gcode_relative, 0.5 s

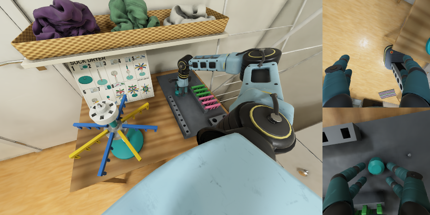R 445 -474 28, 0 0 -100, 88 -47 0, 44, tips 19 -30 131, 19 30 131, -19 30 131, -19 -31 131. L 354 378 237, 0 0 -100, 0 -100 0, 112, tips 19 66 131, 19 -66 131, -19 -66 131, -19 66 131. Base. Head -38 54. Camera 110 -45 573, 46 -36 -81, -62 -79 0

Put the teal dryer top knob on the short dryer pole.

T1 G91 G1 X0.1 Y-1.0 Z1.0 A0.0 B0.1 C0.5 S22.9
T1 M100 (thumb) 0.0 9.5 0.0
T1 M100 (index) 0.0 -9.6 0.1
T1 M100 (middle) 0.0 -9.6 0.1
T1 M100 (ring) 0.0 9.3 -0.2
